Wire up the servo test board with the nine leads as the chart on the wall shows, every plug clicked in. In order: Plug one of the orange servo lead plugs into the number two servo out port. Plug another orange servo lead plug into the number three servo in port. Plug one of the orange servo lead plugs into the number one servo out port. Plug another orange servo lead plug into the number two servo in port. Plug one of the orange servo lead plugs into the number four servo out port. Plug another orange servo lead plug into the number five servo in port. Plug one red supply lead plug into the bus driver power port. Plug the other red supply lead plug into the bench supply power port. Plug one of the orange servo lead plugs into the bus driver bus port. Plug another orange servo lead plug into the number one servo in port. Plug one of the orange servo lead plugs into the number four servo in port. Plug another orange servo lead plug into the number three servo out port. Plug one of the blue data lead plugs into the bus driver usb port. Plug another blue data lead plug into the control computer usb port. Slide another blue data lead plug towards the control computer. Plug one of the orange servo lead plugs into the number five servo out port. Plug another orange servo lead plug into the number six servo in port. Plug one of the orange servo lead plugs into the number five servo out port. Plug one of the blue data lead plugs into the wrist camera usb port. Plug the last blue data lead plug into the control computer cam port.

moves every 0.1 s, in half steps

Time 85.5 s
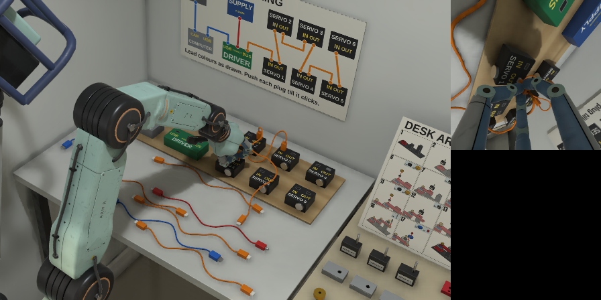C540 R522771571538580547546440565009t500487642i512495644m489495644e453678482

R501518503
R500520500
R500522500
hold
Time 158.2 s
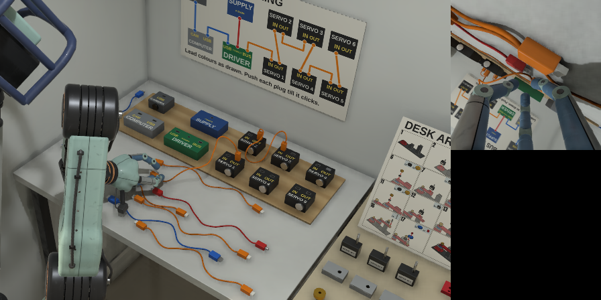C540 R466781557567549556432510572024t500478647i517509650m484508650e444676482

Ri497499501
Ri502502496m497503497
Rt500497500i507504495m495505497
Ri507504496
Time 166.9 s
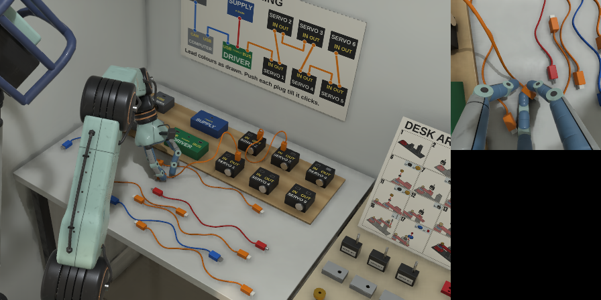C540 R472784562532587462408519466015t500478647i510505650m486503648e448690509

R499502502478468494500m503503501
R500504500477468491500i491497498
R500504500478472489500
R499504502478478489500
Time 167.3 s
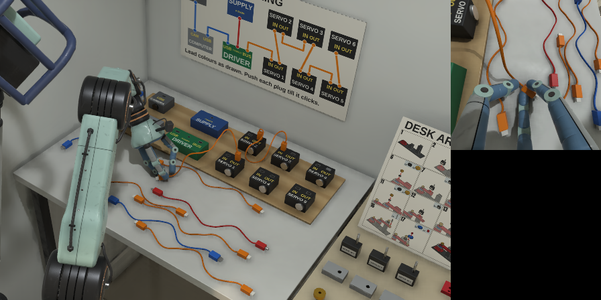C540 R472783562546578457419517445015t500478647i511504651m487502648e445693513

R499502502478488489500
R500502500478496489500i490497496
R500500500480498487500
R499500502480498487500i490497497
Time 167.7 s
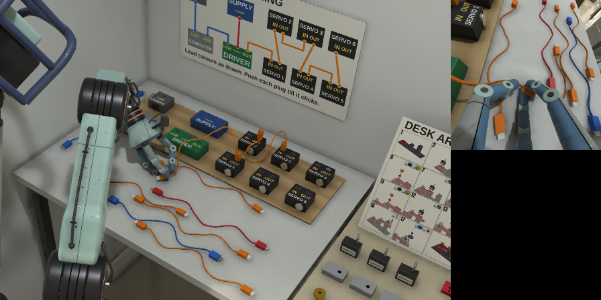C540 R472783562553567448422515439015t500478647i510503651m486503649e443698519

R499500502480500487500i490497497
R499500502480500487500m504502499
R499500502478500489500i490498497m504501499
R499500502477500488500m504500499
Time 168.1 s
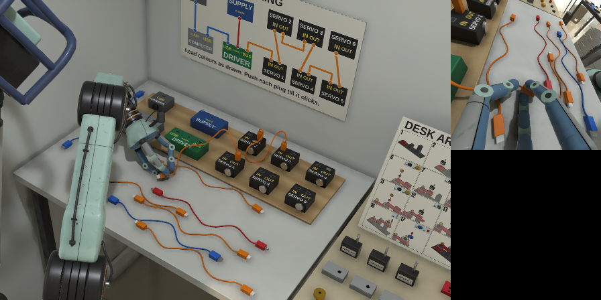C540 R472782563558554439423512437015t500478647i509502652m485504649e441704525

R499500502478500486500
R500498500481500489500m504499498
R500498500488500493500
R500500500
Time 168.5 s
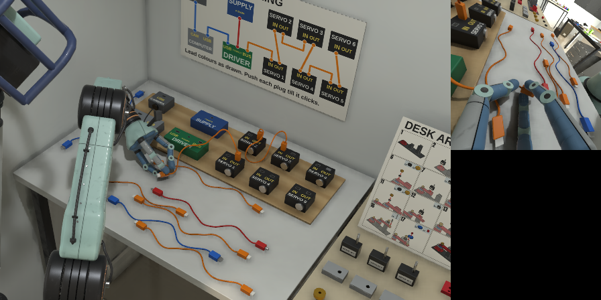C540 R472781563561544434423509436015t500478647i508501652m484504649e440710530

hold
hold
Ri496499498m502500499
Ri500501500m500501500
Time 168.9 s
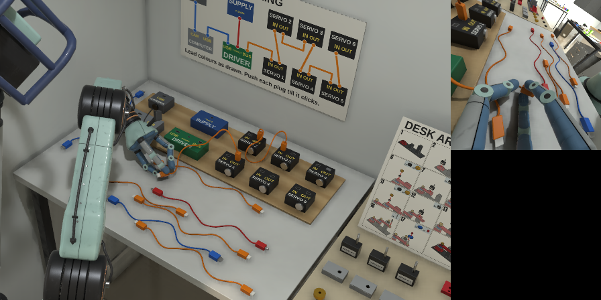C540 R472781563561544434424509436015t500478647i509501652m484504649e440710530

Rt500498500i502501500m498501500
Rt500495500i503502500m496503500
Rt500490500i511508498m488508499
Rt500493500i519515496m487511498
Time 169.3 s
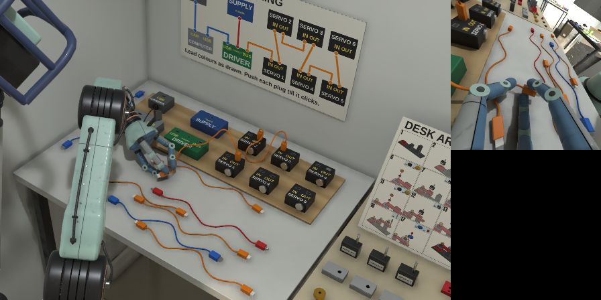C540 R472781563561544434424510436024t500471647i515505651m485505647e440710530

Rt500499500i513511495m487512498
Rt500505500i506505497m487512500
Ri499500498m486510501
Rm485509503
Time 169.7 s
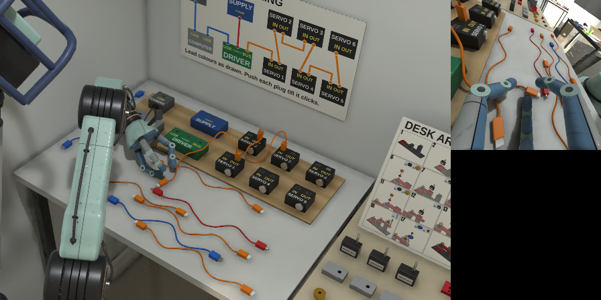C540 R472780563560544434423509436033t500474647i523513647m484512643e440710530

Rm484508503
Ri499500500m483507504
Ri499500500m482507504
R498504499m481507505
R498498499m481507505
R498488499m480507505
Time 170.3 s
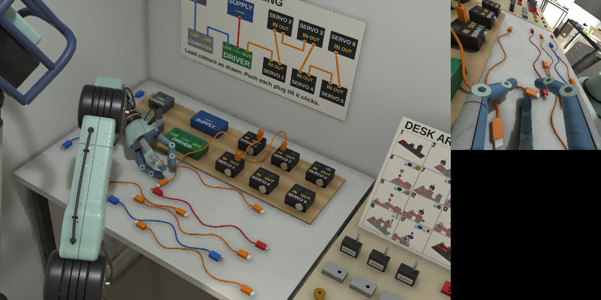C540 R472779563560544434423509436035t500475647i522513647m478514646e440709529

R497476501
R497468501
R500472500m500499500
Rm511495498
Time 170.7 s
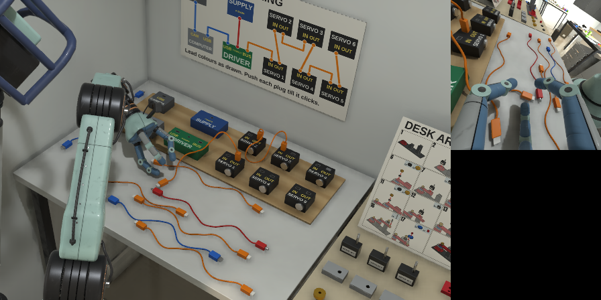C540 R472774563561544434424509436044t500475647i522513647m465518649e440707528

R500496500m513494498
Rm511496498
hold
R504500500500504500500t500505500i496498500m506497499
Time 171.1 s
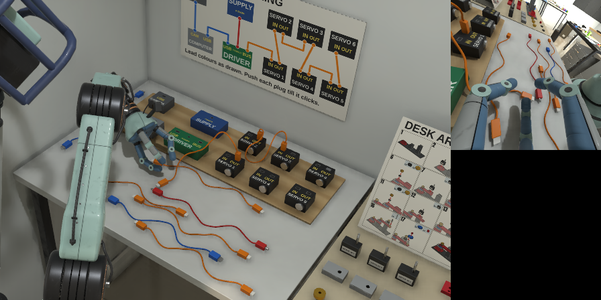C540 R472773563561543433423509436035t500475647i522513647m478513647e440707528

R510500499504510500500m505497500
R512502500509516501500t500505498i495497498m505497498
R507502500509522501500t500512495i485491493m515491493
R504500500509526501500t500500501i499500500m501499500
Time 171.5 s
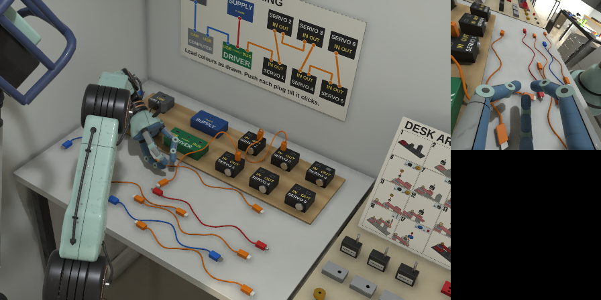C540 R474774562551548428415512448013t500485644i512507643m488507643e443708528

R503500502511526502500t500497502
R504500500512526500500
R503500499512526500500
R503500499512524500500
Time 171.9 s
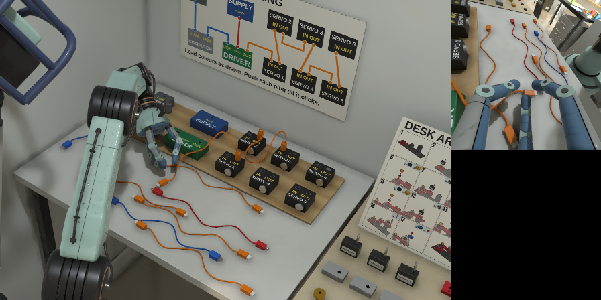C540 R474774562537554424407516467024t500480647i517510646m483510646e446710529

R503502499510524499500
R504502498511526497500
R504502498511526497500
R503500499511526497500
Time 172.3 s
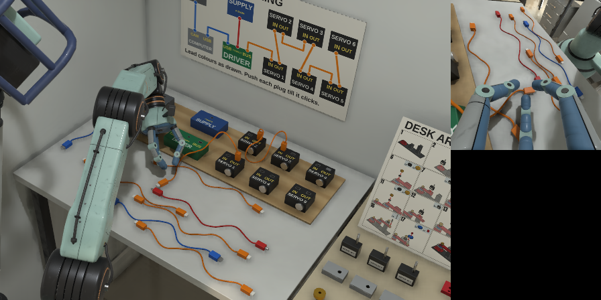C540 R474774562523560423403520486024t500479647i517510646m483510646e449710529

R502500501509526496500
R502498501510526495500
R503498499510524495500
R503498499509524494500
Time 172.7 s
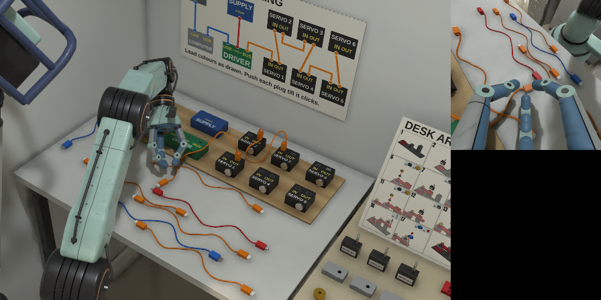C540 R474774562511565425403524506024t500479647i517511646m483510646e452710528

R503500499509526494500
R503502499509526494500
R503502499509524494500
R503500499508524491500
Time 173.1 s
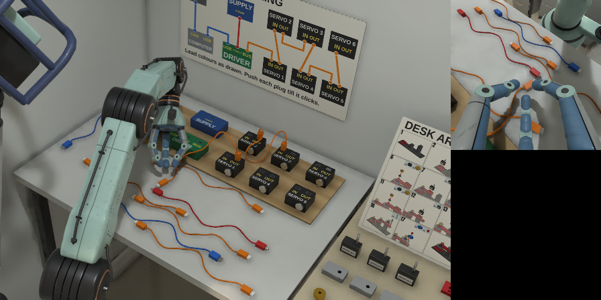C540 R474775562501569428408528526024t500479647i517511646m483510646e455709526

R503500499508524491500
R503500499507526493500
R503500499505526491500
R503500499506524490500
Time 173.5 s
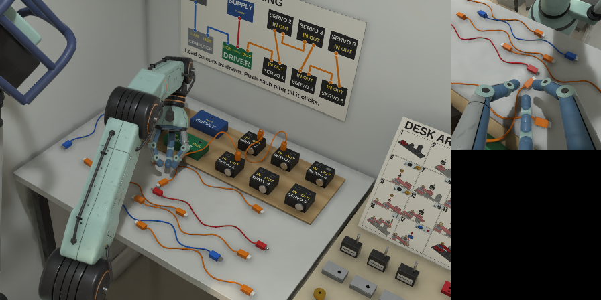C540 R475775562493573432416533544024t500479647i517511646m483510646e457708524

R501500498505524489500
R501500498505524489500
R503502499505524489500
R503500499503524488500
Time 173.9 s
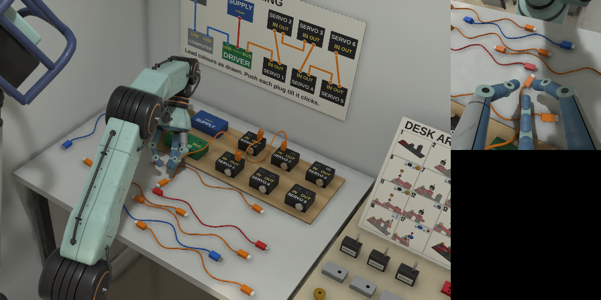C540 R475775562487576436429538559024t500479647i517511646m483510646e459706522

R503500499502524489500
R500500500502524489500
R501500498501524487500
R503500499500524488500
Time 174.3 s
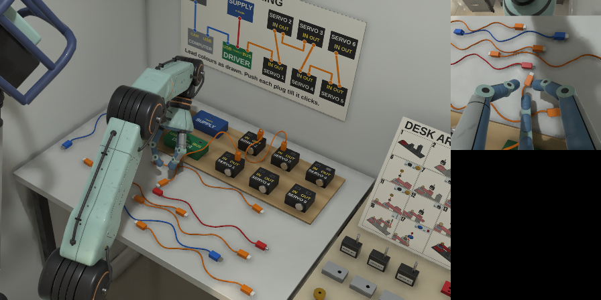C540 R475775562483578440444543571024t500479647i517511646m483510646e460704521

R502502501500524488500
R502502501498524487500
R501500498498524487500
R501500498497524489500
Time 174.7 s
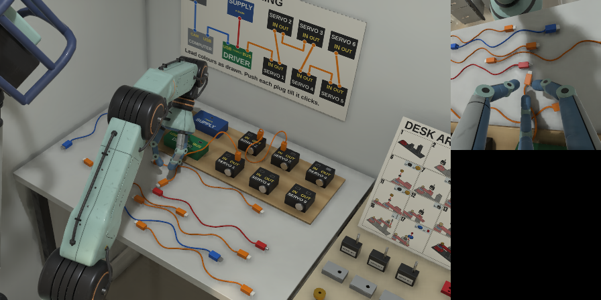C540 R475775562479579442462548579024t500479647i517511646m483510646e461704520

R501502498496524488500
R503502499496522488500
R502502501495522490500
R500500500495524490500
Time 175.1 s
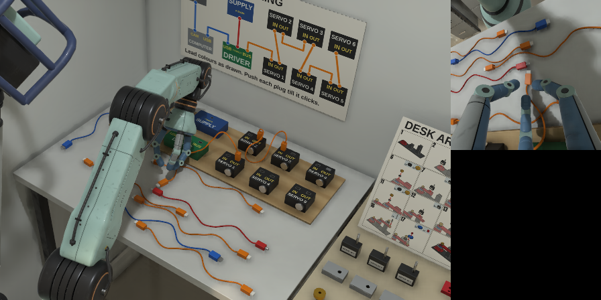C540 R475776562476579443481554582024t500479647i517511646m483510646e461704519

R500500500493524489500
R503500499493522489500
R503502499492522490500
R501502498492522490500
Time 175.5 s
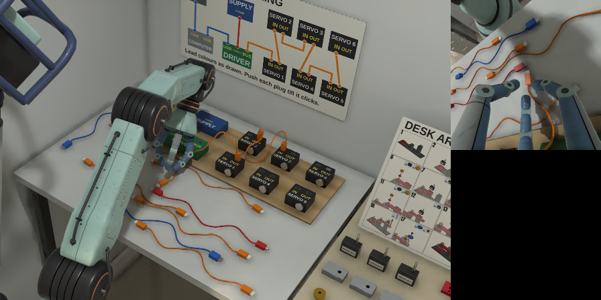C540 R476776562472577443499559581024t500479647i517511646m483510646e463705520

R501502498491522492500
R503500499491522492500
R502502501491522492500
R500502500491522492500
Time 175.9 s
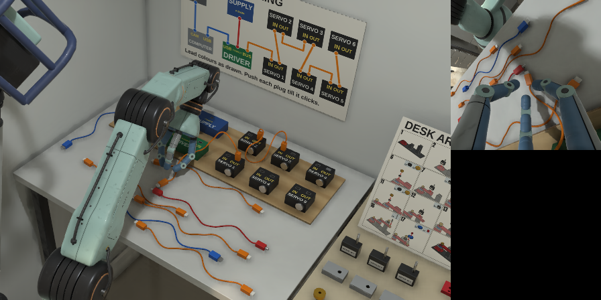C540 R476776562467575443516564575024t500479647i517511646m483510646e464706520

R501502498488522493500
R503502499487522494500
R502502501489522495500
R503500499489520495500
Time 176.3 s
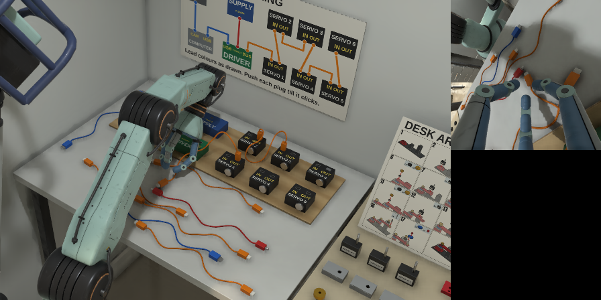C540 R476776562461572442531569566024t500479647i517511646m483510646e466708522

R501500498489520495500
R503508499490518496500
R507514497494512499500
R506514494
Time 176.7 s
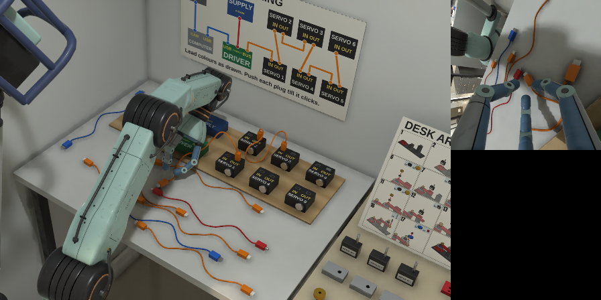C540 R477778561456569443539572557024t500479647i517511646m483510646e468711522

R502508497498502499500
hold
R500500500500500500500
R500500500
R494506491
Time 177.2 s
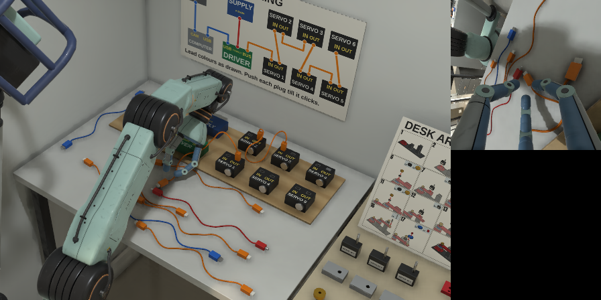C540 R477778561456569443539572557024t500479647i517511646m483510646e468711522

R483518478500498500500
R481524474
R489524484
R499520495
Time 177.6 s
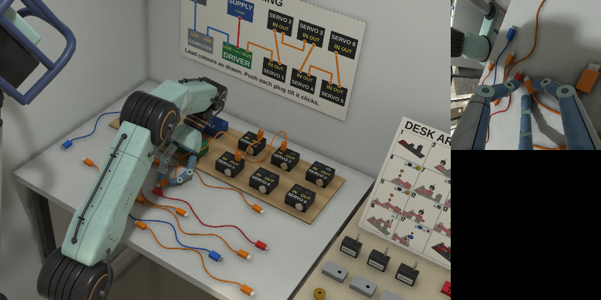C540 R474783556456569442539572557024t500479647i517511646m483510646e467708520

R500512500
R500506500
Ri501501501m499503501
Ri501502501
Rm498504502
Ri501503502m498505502
Rt500506500i497500501m503501501
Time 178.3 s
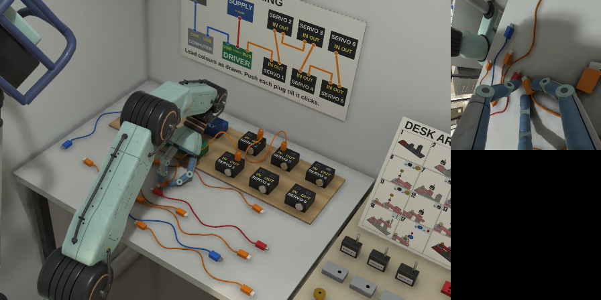C540 R474784556457569442539572557023t500479647i517508646m483508646e467708521

Rm503500501
R498506499t500506500i496499501m504500501
R500508500t500506499i495499500m504500500
R500508500t500506499i500502500m500502500
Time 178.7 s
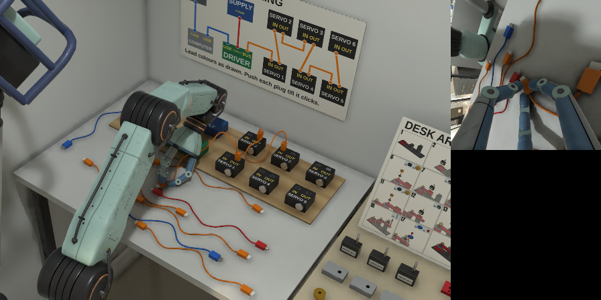C540 R474785556457569442539572557013t500487647i514505647m486505646e467708521

R498510499t500505500
R498512499t500504500
R498514499t500504497i491499497m508500498
R498516499t500506496i489498497m510499497
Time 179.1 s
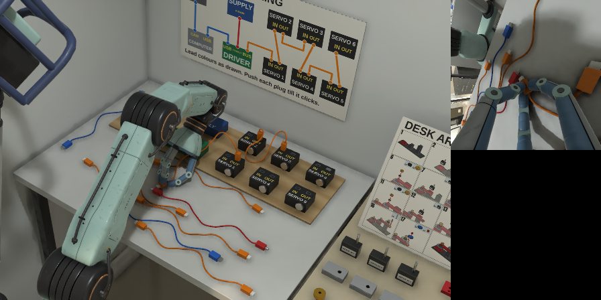C540 R474785556456569442539572557010t500490647i514504645m486503645e467709521

R498518499t500505497i492500498m507501498
R498518499i492501498m507502498
hold
hold
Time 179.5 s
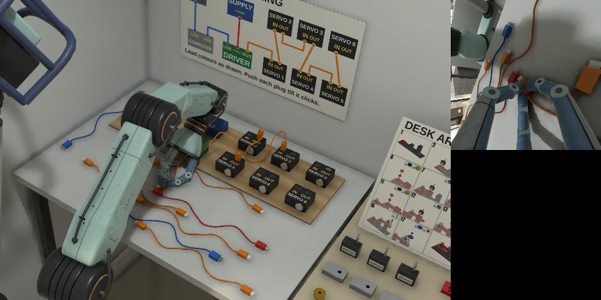C540 R474786557456569442539573557010t500488647i513501645m487501644e468709521

hold
Rt500491500
Rt500489498
Rt500490497
Rt500491498
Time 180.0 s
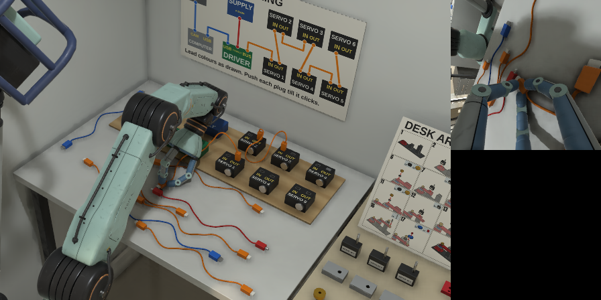C540 R474786557456569442539572557016t500478644i513498644m487498643e468709521

Rt500500501m506506500
Rt500505502i493506499
hold
hold
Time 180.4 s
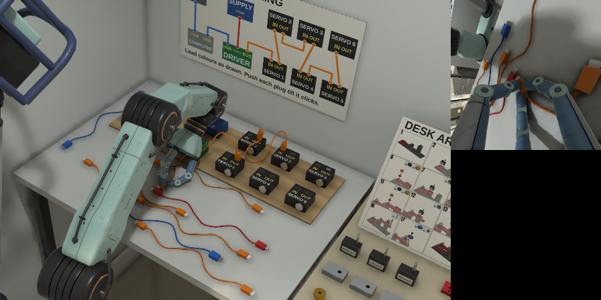C540 R474787557456569442539572557015t500480646i513498644m488498643e468709521

Rt500503501
Rt500505500
Rt500507500
Rt500508499
Rt500505497i495506500m504507501
Rt500516491i482499492m516499493
Rt500525485i471492481m527493483
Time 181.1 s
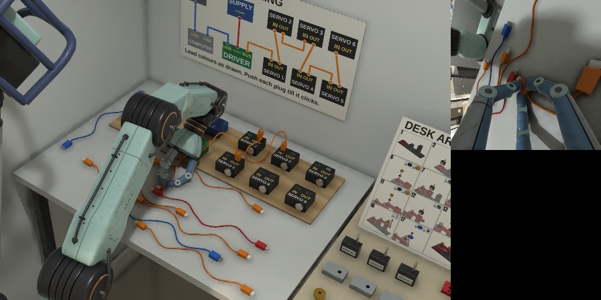C540 R474786556456569442539573557011t500484646i513499644m488498643e468709521

Rt500527483i468490476m531491478
hold
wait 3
Rt500490500m529491479
Rt500487500
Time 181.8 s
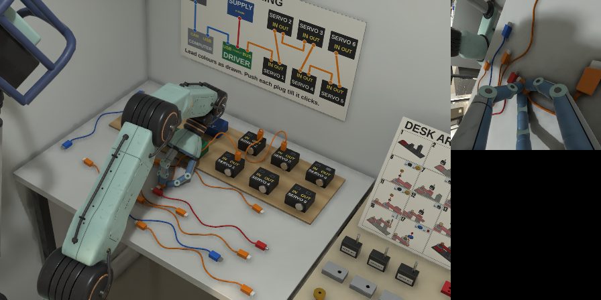C540 R474786556456568442539573556010t500485645i512498643m489498642e468709522

Rt500487499i469491477
Rt500489500i469496479m529497481
Rt500498500i469498480m529499482
Rt500506501
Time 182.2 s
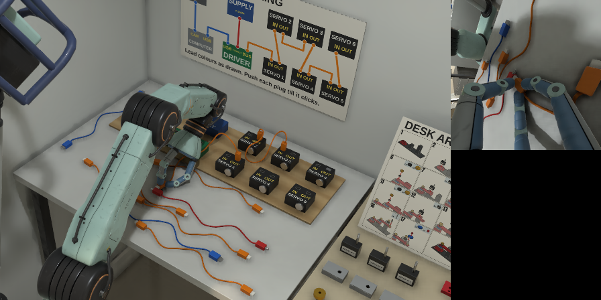C540 R474788556457569442539572557022t500470644i512493642m489493641e468709521

hold
hold
Rt500507500
Rt500512498
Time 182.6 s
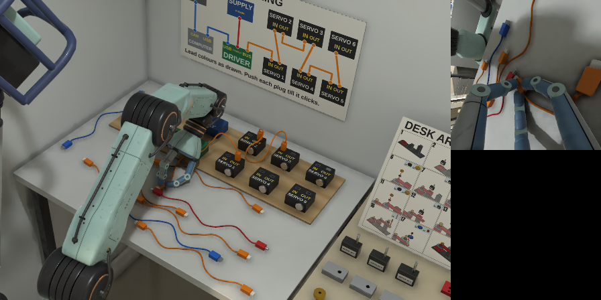C540 R474788556457569442539572557018t500476646i512493642m489493641e467709521

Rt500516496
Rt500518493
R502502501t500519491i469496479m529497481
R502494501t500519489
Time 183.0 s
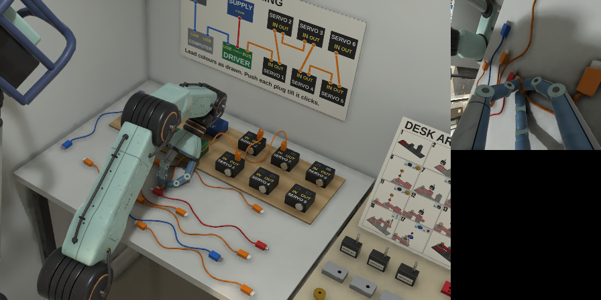C540 R474787556456569442539573557014t500481646i512495643m489495642e468709521

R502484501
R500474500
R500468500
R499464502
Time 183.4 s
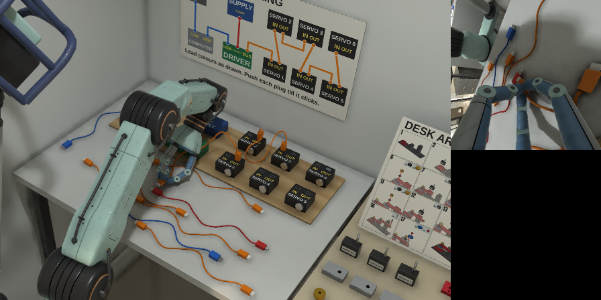C540 R474782556456569442539572557006t500491640i512497644m489497643e467707520

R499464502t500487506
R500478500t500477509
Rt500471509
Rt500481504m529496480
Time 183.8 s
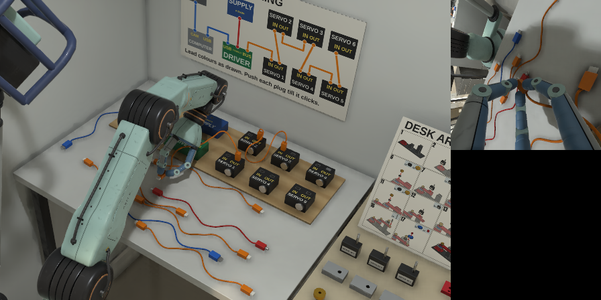C540 R474777556457569442539572557021t500471648i512495643m488495642e466706519

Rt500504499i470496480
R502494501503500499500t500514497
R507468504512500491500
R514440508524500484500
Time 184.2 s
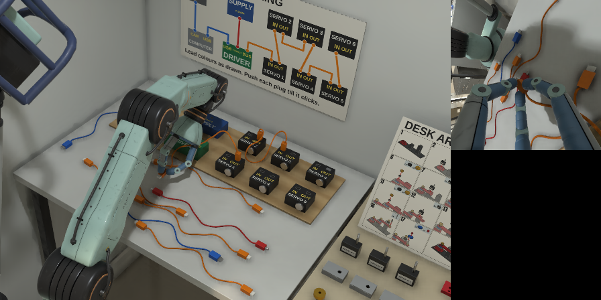C540 R475775557458572445541569560017t500476647i512495643m488495642e466703517

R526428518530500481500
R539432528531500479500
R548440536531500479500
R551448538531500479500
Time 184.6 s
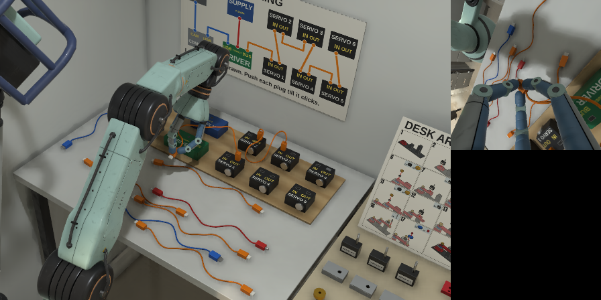C540 R483760563470588464549547573016t500478646i512495643m488495642e463695509

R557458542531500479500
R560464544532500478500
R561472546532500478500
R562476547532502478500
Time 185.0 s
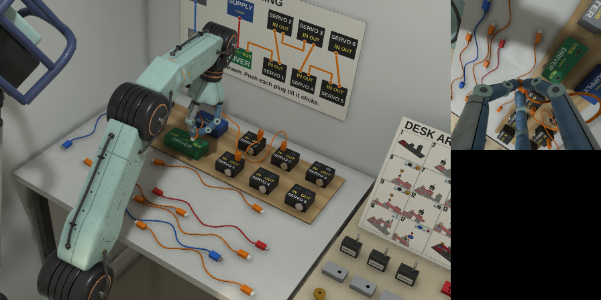C540 R496752573486598486555520581016t500478646i512495643m488495642e463693506

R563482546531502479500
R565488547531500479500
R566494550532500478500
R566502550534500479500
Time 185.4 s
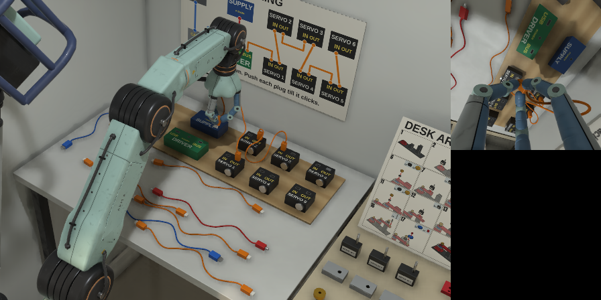C540 R510749584501600509556492582016t500478646i512495643m488495642e465693505

R564510549534500479500
R565520547534500479500
R560532544532500478500
R555544541532500478500
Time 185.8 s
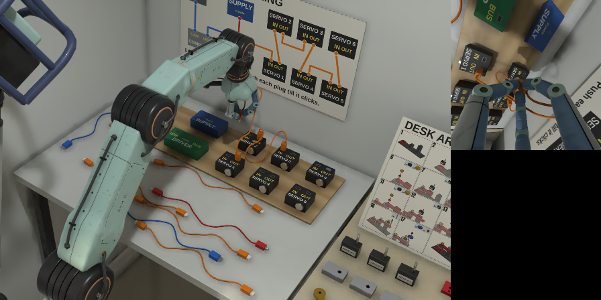C540 R525753595516593532553465577016t500478646i512495643m488495642e466692503

R543558533532500478500
R530566523530500481500
R515556509519500488500
R506542501
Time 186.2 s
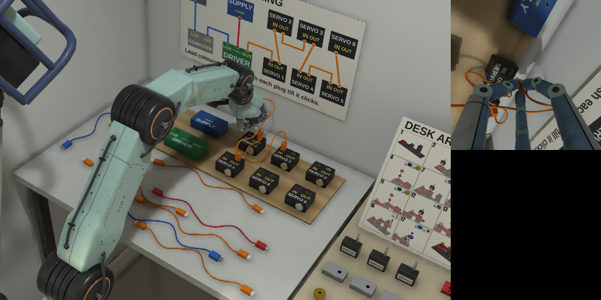C540 R532764600527583549547444568016t500478646i512495643m488495642e466691502

R500522500
hold
R500502500
hold
hold
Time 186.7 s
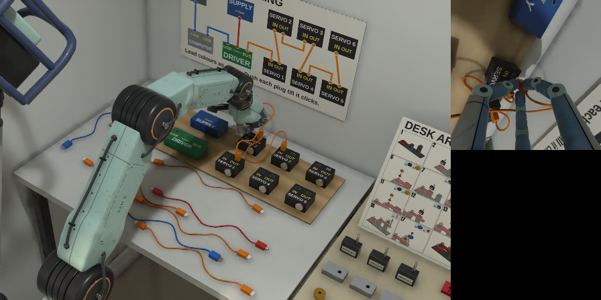C540 R533767601528582549547444568016t500478646i512495643m488495642e467692502

hold
R493506496511496493500
R491512492520494486500
R495510490515496491500
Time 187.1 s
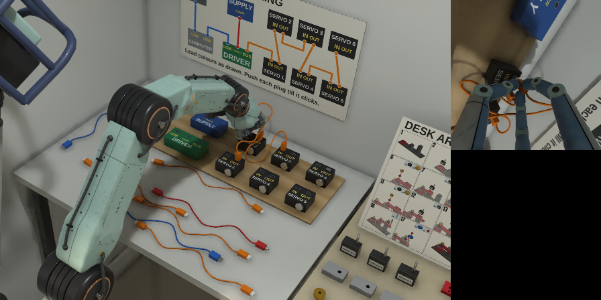C540 R531768600531576557541435564016t500478646i512495643m488495642e465689500

R499508495
R500510500
R500510500
R500510500
